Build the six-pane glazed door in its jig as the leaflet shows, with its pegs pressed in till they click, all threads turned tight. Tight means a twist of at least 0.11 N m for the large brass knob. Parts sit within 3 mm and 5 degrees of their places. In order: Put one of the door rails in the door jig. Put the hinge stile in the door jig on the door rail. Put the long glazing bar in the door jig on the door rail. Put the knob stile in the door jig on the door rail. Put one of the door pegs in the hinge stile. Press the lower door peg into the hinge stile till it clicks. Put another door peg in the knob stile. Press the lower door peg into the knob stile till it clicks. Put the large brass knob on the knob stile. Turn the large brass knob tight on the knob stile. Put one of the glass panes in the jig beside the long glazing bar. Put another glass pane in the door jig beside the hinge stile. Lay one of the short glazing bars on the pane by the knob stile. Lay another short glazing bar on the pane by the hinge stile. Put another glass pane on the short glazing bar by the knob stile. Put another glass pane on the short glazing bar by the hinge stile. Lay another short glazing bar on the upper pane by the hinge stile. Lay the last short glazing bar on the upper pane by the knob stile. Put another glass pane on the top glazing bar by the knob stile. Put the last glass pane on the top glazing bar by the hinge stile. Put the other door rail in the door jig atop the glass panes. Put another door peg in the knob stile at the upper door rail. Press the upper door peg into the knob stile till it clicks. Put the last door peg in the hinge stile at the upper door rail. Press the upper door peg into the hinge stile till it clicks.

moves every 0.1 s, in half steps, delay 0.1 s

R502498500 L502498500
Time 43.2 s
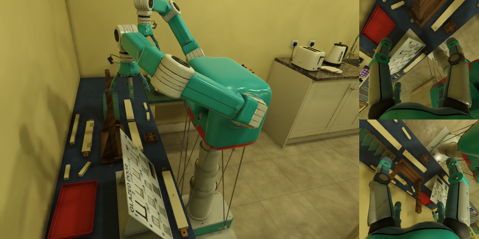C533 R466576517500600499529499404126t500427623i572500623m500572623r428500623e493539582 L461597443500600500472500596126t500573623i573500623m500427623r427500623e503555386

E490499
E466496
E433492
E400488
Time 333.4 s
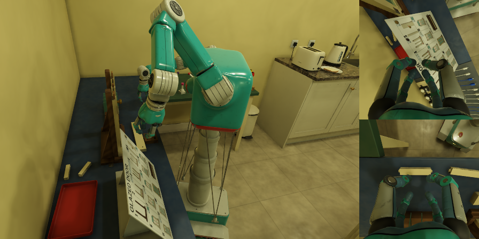C533 R451687596500600501453501412042t500472623i528500623m500528623r472500623e515625627 L482613398472594519587516547019t500516623i517500623m500484623r483500623e495528452

hold
R504510502
R508522503
R512536503
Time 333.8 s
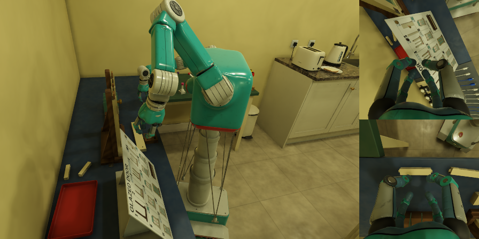C533 R451688596500600501453501412042t500472623i528500623m500528623r472500623e516625627 L482613398472594519587516547019t500516623i517500623m500484623r483500623e495528452

R513544505
R510544503
R506538501
R504530500498498500500
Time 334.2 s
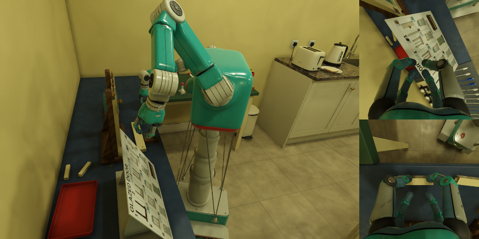C533 R453697597500600501453501412042t500472623i528500623m500528623r472500623e518629626 L482613398472594519587516547019t500516623i517500623m500484623r483500623e495528452

R502524500
R502514500
hold
hold
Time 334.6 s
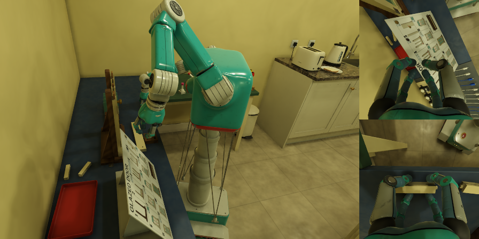C533 R453703597501600500454500411042t500472623i528500623m500528623r472500623e518632624 L482613398472594519587516547019t500516623i517500623m500484623r483500623e495528452

Rt500505500i495500500m500495500r504500500
Rt500506500i494500500r505500500
Rt500506500m500494500r505500500
Rt500506500i494500500m500494500r505500500
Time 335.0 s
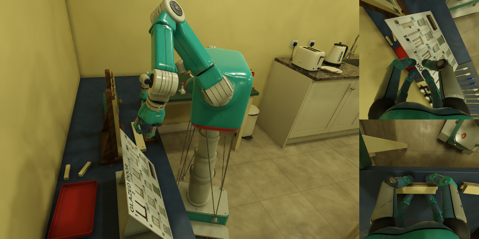C533 R453703597500600500454500411036t500476623i525500624m500525623r475500623e518632625 L482613398472594519587516547019t500516623i517500623m500484623r483500623e495528452

Rt500506500i494500500m500494500r505500500
Rt500506500i494500500m500494500r505500500
Rt500502499i498500499m500498499r502500499
Rt500507496i489500495m500489495r511500495
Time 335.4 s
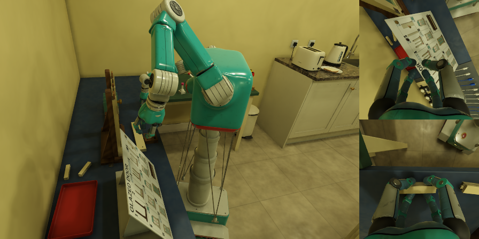C533 R453703597500600500454500411025t500481624i520500624m500520624r479500624e518632625 L482613398472594519587516547019t500516623i517500623m500484623r483500623e495528452

Rt500513493i480500489m500480489r520500490
Rt500517490i475500485m500475485r525500486
R500496498t500516491i477500486m500476486r523500487
R500486498i478500487
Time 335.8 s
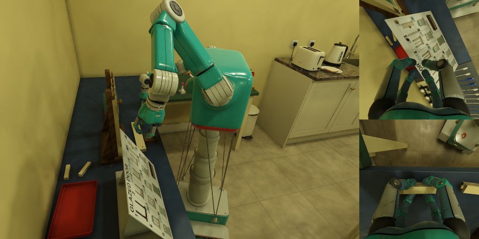C533 R453703597500600500454500411022t500483622i518500623m500518623r481500623e518632625 L482613398472594519587516547019t500516623i517500623m500484623r483500623e495528452

R500472500
R502460502
R502454500
R502458500
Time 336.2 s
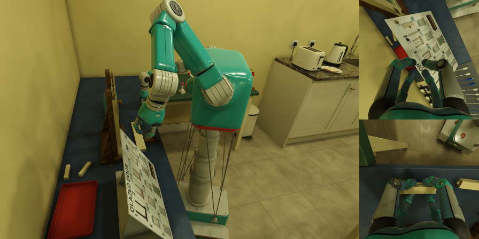C533 R453697597500600500454500411021t500483622i518500622m500518623r481500622e518629627 L482613398472594519587516547019t500516623i517500623m500484623r483500623e495528452

R500468500
R500482502
hold
hold
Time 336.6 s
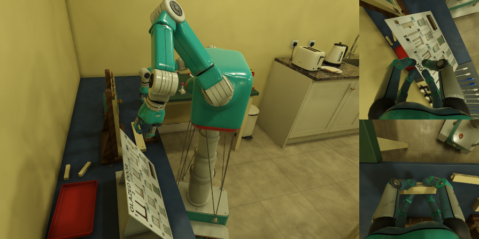C533 R453691597500600500454500411021t500483622i518500622m500518623r481500622e518627628 L482613398472594519587516547019t500516623i517500623m500484623r483500623e495528452

R502480496
R503464490500500504500
R502448478497502512500
R500442466494504523500
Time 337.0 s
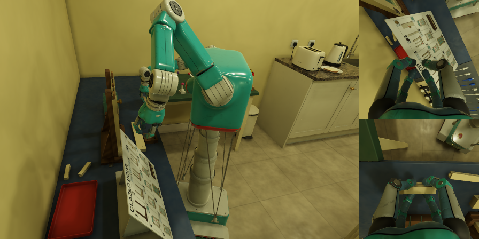C533 R453687596498600500454499411021t500483622i518500622m500518623r481500622e519625629 L482613398472594519587516547019t500516623i517500623m500484623r483500623e495528452

R499432454493504531500
R498424444492504535500
R495420432490504537500
R495420428492504535500
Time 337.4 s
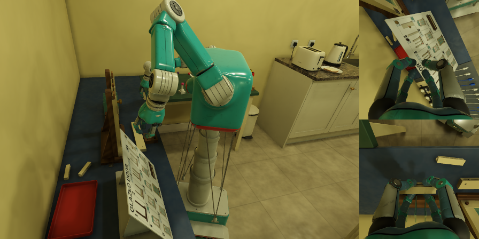C533 R452674587478597496453486413021t500483622i518500622m500518623r481500622e522623632 L482613398472594519587516547019t500516623i517500623m500484623r483500623e495528452

R494420424492502535500
R494420422491502533500
R494422420493502533500
R494424420493500533500t500514492i478501487r523501487
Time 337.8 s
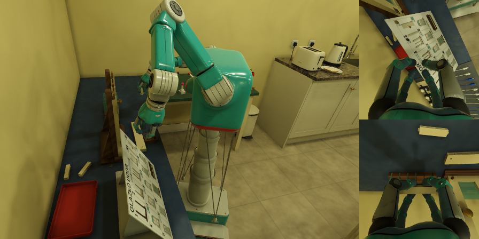C533 R450655568451587491458467416021t500483622i518500622m500518623r481500622e518624629 L482613398472594519587516547019t500516623i517500623m500484623r483500623e495528452

R493426418493500533500
R493426418493500531500
R491426418493498531500
R489428419493498533500
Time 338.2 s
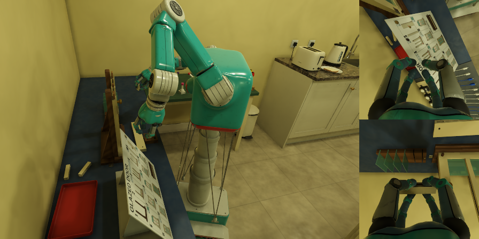C533 R448639551432572487467454417021t500483622i518500622m500518623r481500622e508625620 L482613398472594519587516547019t500516623i517500623m500484623r483500623e495528452

R489430417493498533500
R489430417493498533500
R485430417494496535500e453488437
R483432415494496535500e455484436
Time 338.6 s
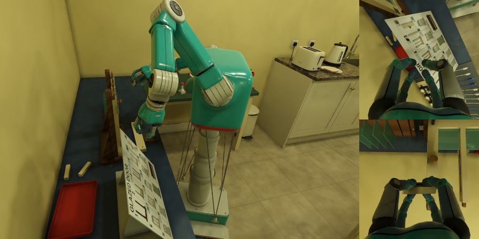C533 R445626535418555483479445419021t500483622i518500622m500518623r481500622e500625610 L482613398472594519587516547019t500516623i517500623m500484623r483500623e495528452

R481434417492496535500
R480440420492494535500
R476448426492494537500
R475456430490494537500t500514493i478501487r523501487
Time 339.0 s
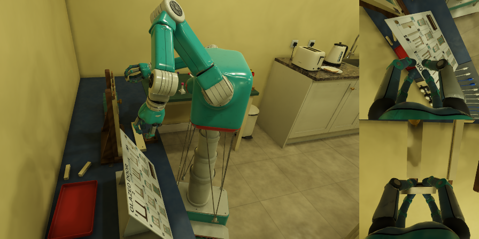C533 R440610515407528477500437422021t500483622i518500622m500518623r481500622e490622593 L482613398472594519587516547019t500516623i517500623m500484623r483500623e495528452

R472472445489494533500i478501487r523501487
R474484459491494531500i478501487r523501487
R477494474494494523500i478501487r523501487
R482502484495496513500i478501487r523501487
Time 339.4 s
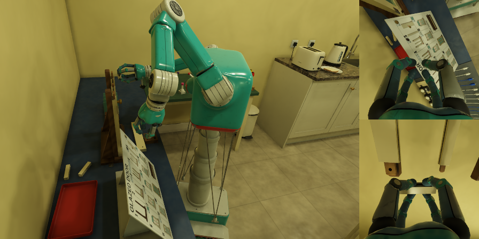C533 R433605504404503472519434427021t500483622i518500622m500518623r481500622e490625587 L482613398472594519587516547019t500516623i517500623m500484623r483500623e495528452

R489502491i478501487r523501487
Ri478501487r523501487
Ri478501487r523501487
R502498502i478502487r523502487
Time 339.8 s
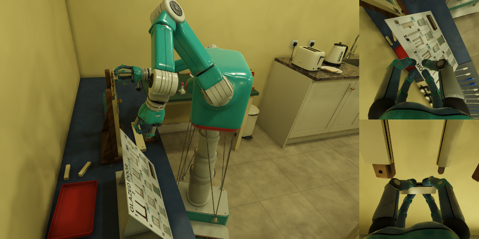C533 R431605502404500471522433429021t500483622i518500622m500518623r481500622e490625587 L482613398472594519587516547019t500516623i517500623m500484623r483500623e495528452

Ri478502487r523502487
Ri478502487r523502487
Ri478502487r523502487
Ri478502487r523502487
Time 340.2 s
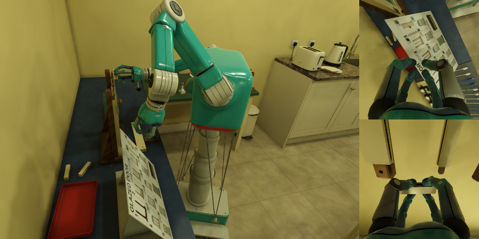C533 R431605502404500471522433429021t500483622i518500622m500518623r481500622e490625587 L482613398472594519587516547019t500516623i517500623m500484623r483500623e495528452

R500498500500500502500i478502487r523502487
R494504497i478502487r523502487
R485514495i478502487r523502487
R483518494498500502500i478502487r523502487
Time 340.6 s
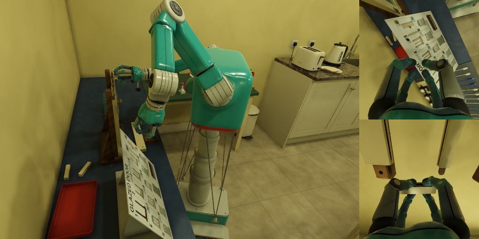C533 R430606502404499471522434429021t500483622i518500622m500518623r481500622e490626586 L482613398472594519587516547019t500516623i517500623m500484623r483500623e495528452

R483522496i478502487r523502487e502506498
R492522497i478502487r523502487
R498520498i478502487r523502487
R502512498i478502487r523502487
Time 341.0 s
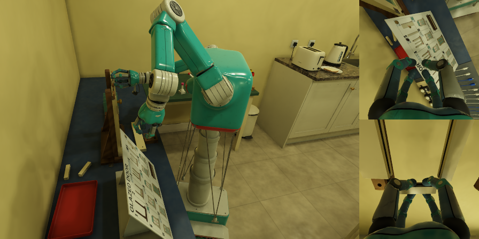C533 R427611501404498471523433429021t500483622i518500622m500518623r481500622e491628586 L482613398472594519587516547019t500516623i517500623m500484623r483500623e495528452

Ri478502487r523502487
Ri478502487r523502486
Ri478502487r523502486
Ri478502487r523502486
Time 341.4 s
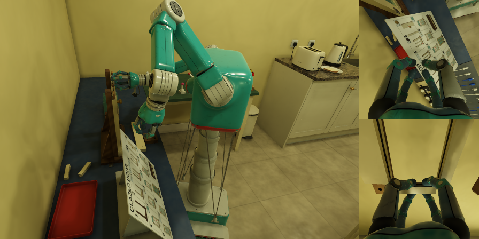C533 R427613501404498471523433429021t500483622i518500622m500518623r481500622e491628586 L482613398472594519587516547019t500516623i517500623m500484623r483500623e495528452

Ri478502488m499476486r523502487
Ri478502488m499476486r523502487
Ri478502487r523502486
Ri478502487r523502486
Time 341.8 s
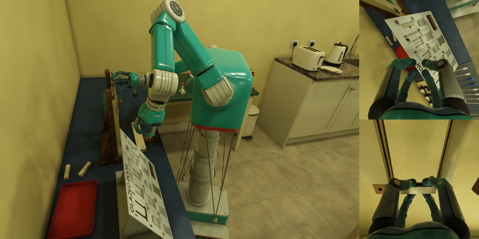C533 R427613501404498471523433429021t500483622i518500623m500518623r481500622e491628586 L482613398472594519587516547019t500516623i517500623m500484623r483500623e495528452

R500496502i478502487r523502486
R500498502500498500500i478502487r523502486
R500500500t500513493i478502487r523502486
R502504500i478502487r523502486
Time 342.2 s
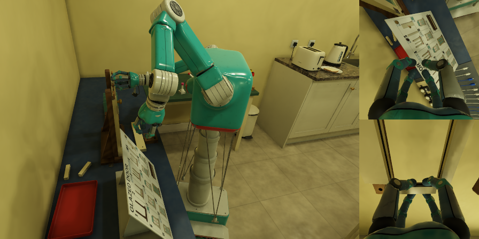C533 R426613501404498470523433429021t500483622i518500623m500518623r481500622e491628586 L482613398472594519587516547019t500516623i517500623m500484623r483500623e495528452

R504504496i478502487r523502486
R504504496498500500500i478502487r523502486
R502502498496500498500i478502487m499476485r523502486
R502504500496500498500i478502487m499476485r523502486
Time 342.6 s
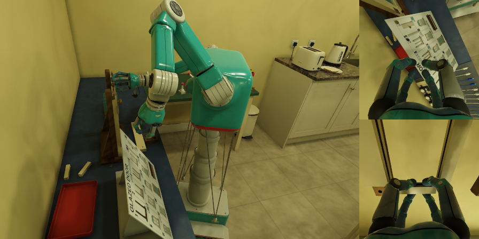C533 R427614501404498470523433430021t500483622i518500623m500518623r481500622e492630586 L482613398472594519587516547019t500516623i517500623m500484623r483500623e495528452

R502506500494500499500i478502488r523502487
R502506502492500499500i478502488r523502487
R500502502i478502488r523502487
Ri478502487r523502486
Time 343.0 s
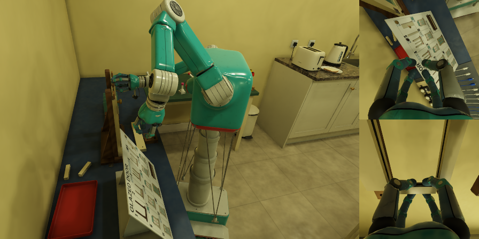C533 R427616501404498470522429433021t500483622i518500623m500518623r481500622e493632586 L482613398472594519587516547019t500516623i517500623m500484623r483500623e495528452

Ri478502487r523502486
Ri478502488r523502487
R502500500i478503488r523502487
R502512500i478503487m499476485r523503486
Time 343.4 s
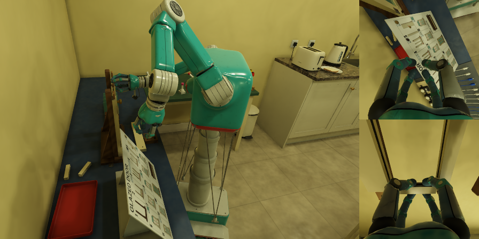C533 R426616501404498471522429433021t500483622i518500623m500518623r481500622e493632586 L482613398472594519587516547019t500516623i517500623m500484623r483500623e495528452

R502528500i478503487m499476485r523503486
R502548500i478503487m499476485r523503486
R502562500i478503488r523503487e521526504
R502568500502498500500i478503488r523503487
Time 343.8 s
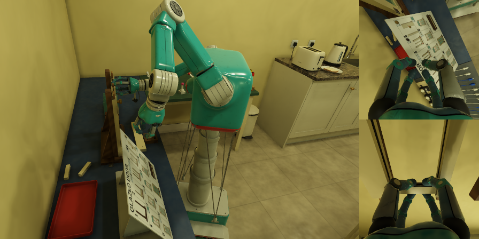C533 R426622501404498471522429433021t500483622i518500623m500518623r481500622e495635586 L482613398472594519587516547019t500516623i517500623m500484623r483500623e495528452

R502570500i478503487m499476485r523503486
R502574500i478503487m499476485r523503486
R502572500i478503487m499476485r523503486
R502570500i478503488r523503487e519524492
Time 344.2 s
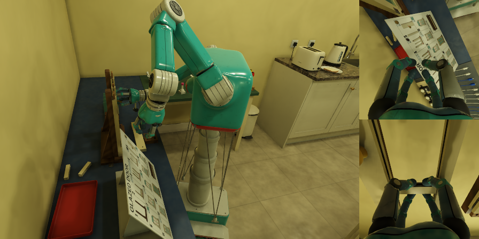C533 R426640501405498470523429433021t500483622i518500623m500518623r481500622e502643585 L482613398472594519587516547019t500516623i517500623m500484623r483500623e495528452

R502570500502500500500i478503488r523503487
R500564500i478503487m499476485r523503486
R502556500i478503487m499476485r523503486
R502544500i478503487m499476485r523503486
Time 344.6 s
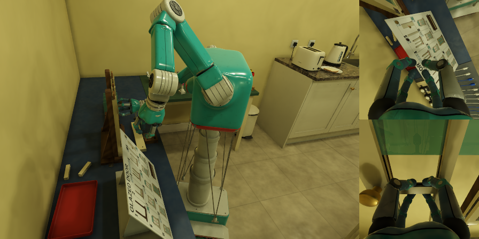C533 R426654501405498470523430432021t500483622i518500623m500518623r481500622e505647583 L482613398472594519587516547019t500516623i517500623m500484623r483500623e495528452

R500530500t500513494i478503488r523503487
R500514500i478503487m499476485r523503486
Ri478503487m499476485r523503486
Ri478503487m499476485r523503486
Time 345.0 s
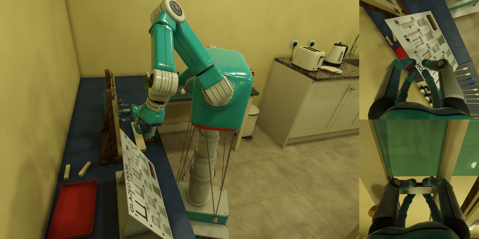C533 R426661501405498470522430432021t500483622i518500623m500518623r481500622e507649582 L482613398472594519587516547019t500516623i517500623m500484623r483500623e495528452

Ri478503487m499476485r523503486
Rt500510495i483502491m499481490r518502491
R502496500t500503498i494501497m500493497r506501497
Rt500499500i501500500m500501500r499500500
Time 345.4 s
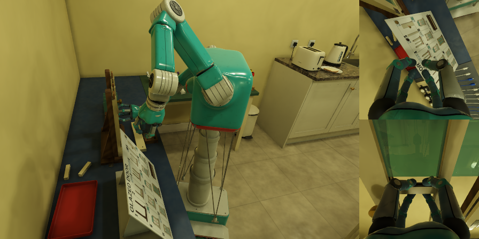C533 R426661501405498470522430432022t500483622i518500623m500518623r481500622e507649582 L482613398472594519587516547019t500516623i517500623m500484623r483500623e495528452

R500496504t500498500i502500500m500502500r498500500
R501496506t500497500i503500500m500503500r497500500
R507498505t500496500i504500500m500504500r496500500
R513500505t500495500i505500500m500505500r495500500
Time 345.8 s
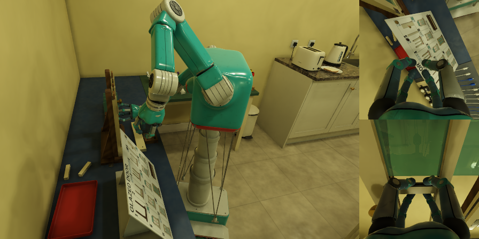C533 R426661502405498470522430432028t500480623i521500623m500521623r478500623e507650583 L482613398472594519587516547019t500516623i517500623m500484623r483500623e495528452

R513504505t500495500
R512506503t500497500m500502500r498500500
R508514501e502502500
R504520500
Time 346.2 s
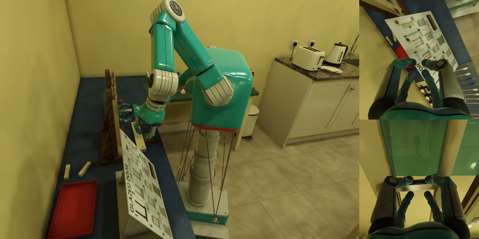C533 R429662503405498470522430432037t500475623i525500623m500525623r474500623e509650584 L482613398472594519587516547019t500516623i517500623m500484623r483500623e495528452

R500520500
R502518500
R506508501
R512496503
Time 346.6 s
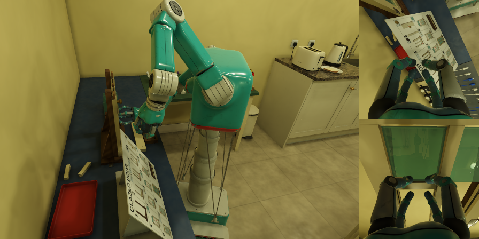C533 R429667503405498470522430432037t500475623i525500623m500525623r474500623e510651583 L482613398472594519587516547019t500516623i517500623m500484623r483500623e495528452

R527492507
R539494512
R540496514
R531496509
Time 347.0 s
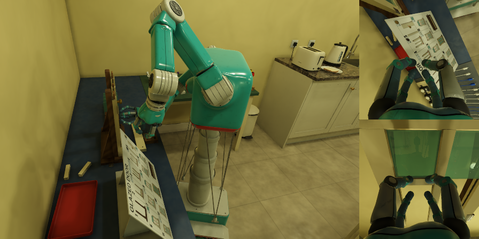C533 R434667505405499470522430432037t500475623i525500623m500525623r474500623e512653586 L482613398472594519587516547019t500516623i517500623m500484623r483500623e495528452

R519496504
hold
hold
hold
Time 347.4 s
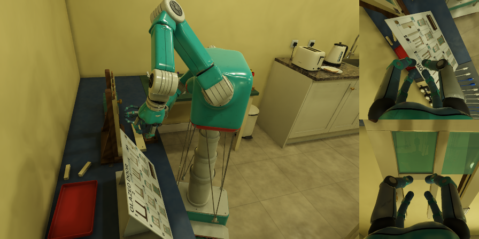C533 R438666506405498470522430432037t500475623i525500623m500525623r474500623e514654588 L482613398472594519587516547019t500516623i517500623m500484623r483500623e495528452

hold
R502496502501502494500t500498500i502500500m500503500r498500500
R502496504503502488500
R505498512506502481500i502500500e490488515
R508500519507504473500e486484522
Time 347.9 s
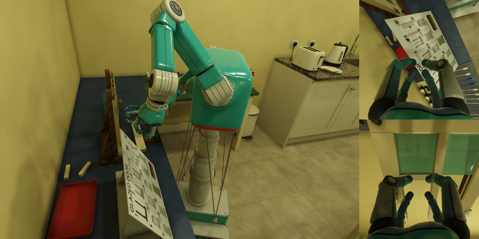C533 R438667507404507471516430430041t500473623i527500623m500527623r473500623e513653590 L482613398472594519587516547019t500516623i517500623m500484623r483500623e495528452

R513504529509504469500
R516506541508504465500
R519510550508504463500
R522512556508504463500
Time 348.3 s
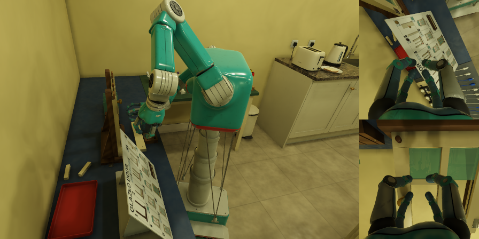C533 R442669515409533475496433426042t500473623i527500623m500528623r473500623e512649597 L482613398472594519587516547019t500516623i517500623m500484623r483500623e495528452

R523514562508504465500
R521512566508506465500e495464551
R521514568508506463500
R519512568508504463500
